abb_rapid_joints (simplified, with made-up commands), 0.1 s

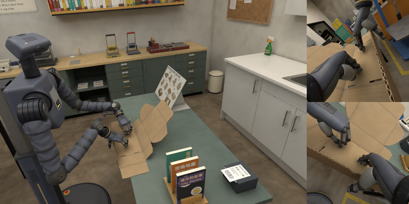R joints 0 14 -39 120 -8 -82 44, 396 -50 822, -4 11 -99, 100 1 -4, 86, tips 17 -4 124, 21 97 125, 4 97 125, -13 97 122, -28 98 105. L joints 13 26 -29 94 76 -57 -61, 463 59 815, 10 -34 -94, -23 91 -35, 0, tips 11 -49 120, 20 -48 124, 3 -52 125, -12 -47 120, -27 -53 109. Torso joints 748. Base. Camera 390 -1094 1664, 22 86 -47, 96 -27 -6
T_ROB_R: MoveAbsJ [0.2,13.5,-39.1,119.8,-7.8,-81.6,43.8], v10, fine, tool0;
T_ROB_R: g_MoveTo 86.2;
T_ROB_R: Set_thumb [16.6,-4.2,124.5];
T_ROB_R: Set_index [21.4,97.1,125.4];
T_ROB_R: Set_middle [4.3,96.9,125.2];
T_ROB_R: Set_ring [-12.6,97.4,121.8];
T_ROB_R: Set_little [-27.7,97.9,105.5];
T_ROB_L: MoveAbsJ [13.4,25.8,-29.2,94.0,76.3,-56.9,-61.3], v10, fine, tool0;
T_ROB_L: g_MoveTo 0.0;
T_ROB_L: Set_thumb [11.4,-49.2,120.1];
T_ROB_L: Set_index [19.9,-48.4,124.3];
T_ROB_L: Set_middle [2.5,-51.6,124.6];
T_ROB_L: Set_ring [-12.1,-46.9,120.1];
T_ROB_L: Set_little [-27.0,-53.0,108.5];
Set_torso [748.4];
Set_base [0.0,0.0,0.0];

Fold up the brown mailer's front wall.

T_ROB_R: MoveAbsJ [-0.3,13.6,-38.5,117.6,-7.0,-79.8,44.2], v100, fine, tool0;
T_ROB_R: g_MoveTo 87.2;
T_ROB_R: Set_thumb [16.0,-5.1,124.5];
T_ROB_R: Set_index [21.4,95.7,125.4];
T_ROB_R: Set_middle [4.2,95.4,125.1];
T_ROB_R: Set_ring [-12.6,96.1,121.8];
T_ROB_R: Set_little [-27.7,96.9,106.5];
T_ROB_L: MoveAbsJ [13.6,25.5,-29.5,92.5,76.3,-57.2,-61.6], v80, fine, tool0;
T_ROB_L: Set_thumb [17.7,-69.9,108.8];
T_ROB_L: Set_index [19.3,-33.5,117.1];
T_ROB_L: Set_middle [4.3,-42.5,120.7];
T_ROB_L: Set_ring [-12.1,-46.6,120.0];
T_ROB_L: Set_little [-27.1,-53.0,108.5];
Set_torso [747.6];
